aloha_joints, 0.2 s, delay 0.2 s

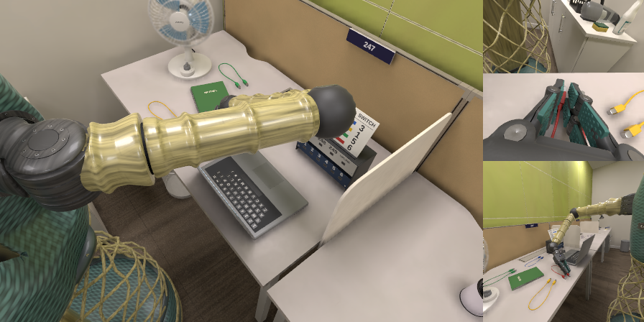R joints 90 60 53 109 -34 -53 70, 527 -206 31, -39 72 -58, 88 48 0, 11. Torso joints 668. Base. Camera -178 -601 895, 61 15 -78, 25 -97 1
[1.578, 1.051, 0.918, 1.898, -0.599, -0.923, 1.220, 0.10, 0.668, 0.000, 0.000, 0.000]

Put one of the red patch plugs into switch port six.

[1.643, 1.063, 0.908, 1.907, -0.648, -1.020, 1.168, 0.00, 0.668, 0.000, 0.000, 0.000]
